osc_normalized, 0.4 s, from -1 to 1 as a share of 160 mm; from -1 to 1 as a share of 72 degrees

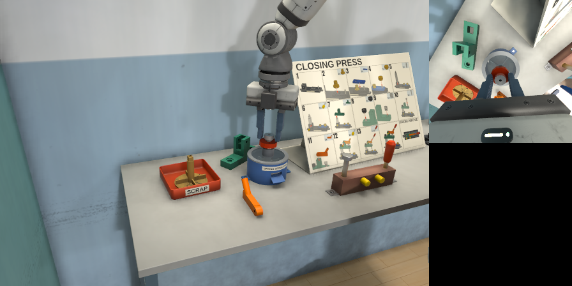R 523 12 113, 1 0 -100, -98 -21 -1, 32. Camera 229 680 408, 51 -76 -40, -83 -56 0

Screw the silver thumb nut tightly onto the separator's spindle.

[0.000, 0.000, 0.000, -0.007, -0.001, 0.647, 0.41]
